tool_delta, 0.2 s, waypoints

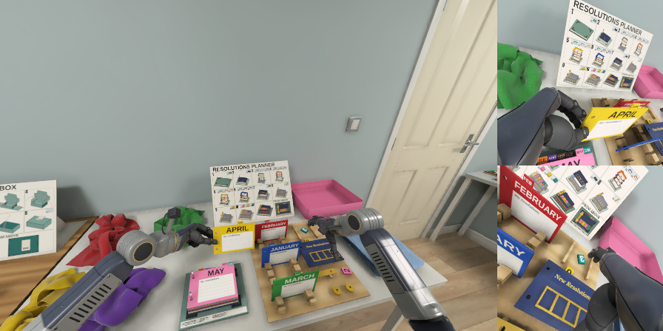R 285 540 468, 0 100 0, -21 0 98, 96, tips 15 -36 106, 21 130 107, 4 130 108, -12 131 105, -30 123 86. L -120 473 419, 82 56 8, 22 -19 -96, 0, tips 15 -40 124, 24 -54 125, 7 -54 125, -10 -43 56, -22 -41 51. Base. Head -12 24. Camera 615, 0 41 91, 100 0 0

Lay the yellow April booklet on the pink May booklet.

R500501500t500500500i500500500m500500500r500500500l499502497 L467543466464496440501t502484494i498508497m499507497r500500500l501501500 B500500500 E500500
